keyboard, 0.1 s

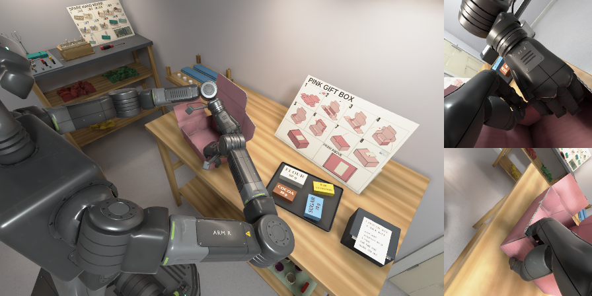R -33 686 575, 10 99 10, -69 0 72, 12, tips 16 35 123, 21 63 126, 4 61 125, -13 58 122, -27 59 109. L 24 620 621, 17 98 -7, -53 15 83, 0, tips 13 -39 123, 22 -48 125, 4 -48 125, -13 -51 122, -27 -53 109. Base. Camera 1530, 0 72 70, 100 0 0

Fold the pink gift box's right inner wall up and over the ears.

R> z3 L> r1
